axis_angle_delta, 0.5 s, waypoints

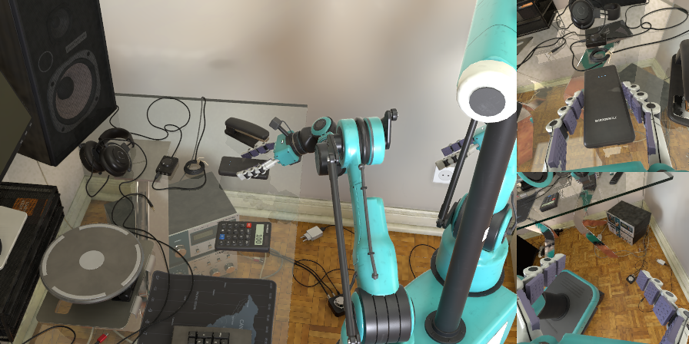R 284 -422 836, 59 54 -60, 36 -84 -40, 116. L 678 -80 784, 67 51 -55, 60 -80 0, 67. Camera -420 972 2190, 51 -52 -69, -71 -71 0

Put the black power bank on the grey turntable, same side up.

right position: 0.0 0.0 0.0; rotation: -0.86 -0.50 -0.11 0.1
left position: 3.5 10.0 5.0; rotation: -0.66 -0.14 0.74 0.7; gripper: 5.8
